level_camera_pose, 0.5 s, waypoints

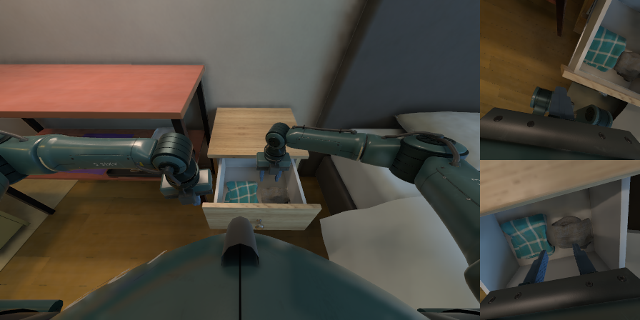R 113 504 373, 0 100 0, 100 0 -2, 48. L -126 416 228, -2 100 9, 99 0 14, 0. Base. Head 0 47. Camera 1025, 0 73 68, 100 0 0
R528626343500600500600500498048 L469604307498600509599500514000 B500500500 E500500

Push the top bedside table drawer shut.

R545603339500600499600500498063 L482619299493598521594499533000
